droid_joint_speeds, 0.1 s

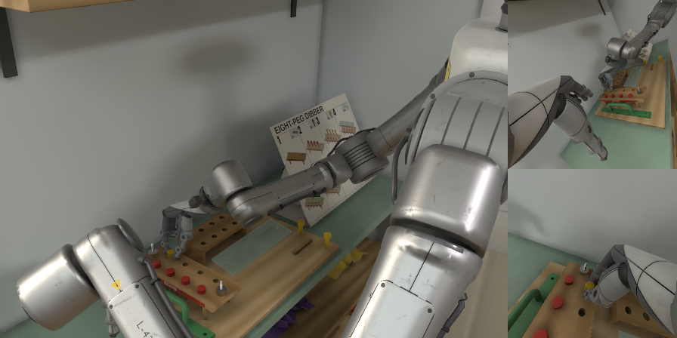R joints 38 18 -62 87 5 -66 93, 661 20 81, 7 32 -95, 97 -22 0, 7, tips 16 33 134, 17 65 136, 7 48 68, -11 47 60. L joints 4 45 3 118 85 -69 -31, 533 312 219, 12 -34 -93, -55 76 -34, 104, tips 9 10 133, 25 -112 135, 7 -113 135, -11 -113 131. Torso joints 902. Camera 44 778 759, 42 -79 -44, -88 -48 2

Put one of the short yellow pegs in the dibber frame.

[0.00, 0.01, 0.00, 0.01, 0.00, -0.01, 0.00, 0.93, 0.000, 0.000, 0.000, -0.001, 0.010, 0.005, 0.000, 0.000, 0.000, 0.000, 0.000, 0.000, 0.00, 0.00, 0.00, 0.00, 0.00, 0.00, 0.00, 0.00, 0.000, 0.000, 0.000, 0.000, 0.000, 0.000, 0.000, 0.000, 0.000, 0.000, 0.000, 0.000, 0.000]
